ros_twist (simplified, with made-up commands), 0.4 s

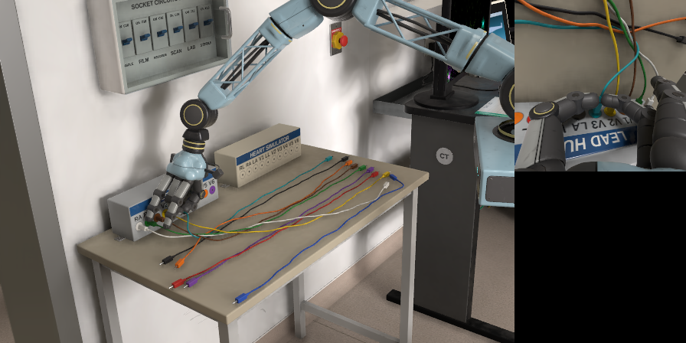R 921 41 37, 20 23 -95, 27 92 27, 1, tips 0 -14 158, 30 95 177, 0 11 160, -30 95 176. Base. Camera 262 1490 799, 27 -88 -38, -96 -27 -6

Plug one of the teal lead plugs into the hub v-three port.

twist: {linear: {x: -0.028, y: 0.014, z: 0.001}, angular: {x: 0.00, y: 0.00, z: 0.00}}
gripper: {position: 0.000}
thumb: {thumb_x: 0.000, thumb_y: 0.000, thumb_z: 0.000}
index: {index_x: 0.000, index_y: 0.000, index_z: 0.000}
middle: {middle_x: 0.000, middle_y: 0.000, middle_z: 0.000}
ring: {ring_x: 0.000, ring_y: 0.000, ring_z: 0.000}
cmd_vel: {linear: {x: 0.001, y: 0.000}, angular: {z: -0.003}}
